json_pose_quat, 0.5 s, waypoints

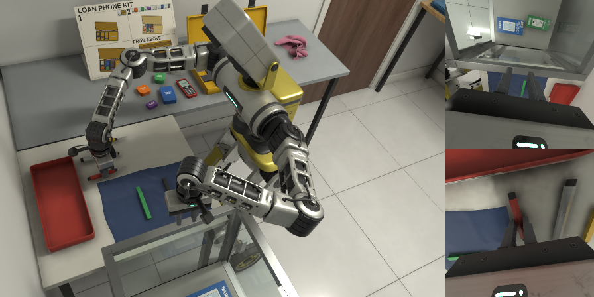R 535 -91 23, 0 0 -100, 1 -100 0, 15. L 420 298 233, 0 0 -100, 99 -17 0, 32. Base. Camera 698 745 1152, -41 -51 -76, -86 49 13
{"right": {"position": [0.535, -0.091, 0.023], "rotation": [0.001, -1.000, -0.004, 0.000], "gripper": 0.015}, "left": {"position": [0.420, 0.298, 0.233], "rotation": [0.001, 0.764, 0.646, 0.001], "gripper": 0.032}, "base": [0.000, 0.000, 0.000]}

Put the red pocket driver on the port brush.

{"right": {"position": [0.504, -0.056, 0.067], "rotation": [-0.001, -0.973, 0.229, 0.000], "gripper": 0.008}}
